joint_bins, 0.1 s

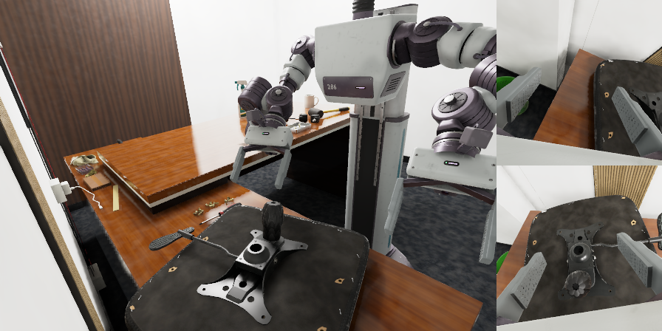R joints 45 1 -33 103 -83 -77 -79, 601 68 168, 72 31 -62, 40 -92 0, 104. L joints 47 76 -51 120 -47 -47 -61, 567 420 171, 78 16 -60, 20 -98 0, 104. Torso joints 670. Camera 955 507 440, -56 -73 -39, -77 64 -10

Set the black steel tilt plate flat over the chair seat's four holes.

128 128 129 128 126 128 129 255 128 128 128 128 128 128 128 255 128
